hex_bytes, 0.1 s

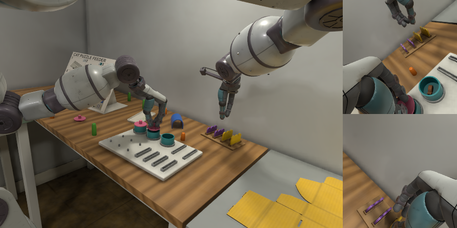R 249 335 944, 0 100 1, 44 -1 90, 18, tips 21 39 153, 34 77 155, 9 78 154. L -42 385 910, 0 100 1, -79 0 -62, 3, tips 21 -44 153, 34 -67 155, 9 -68 154. Base. Camera 473, 3 35 94, 100 -8 0

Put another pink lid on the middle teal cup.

800800800800800800D908008008008008008008008008007F280480C828835800FFF800800800800800800800800800800800800
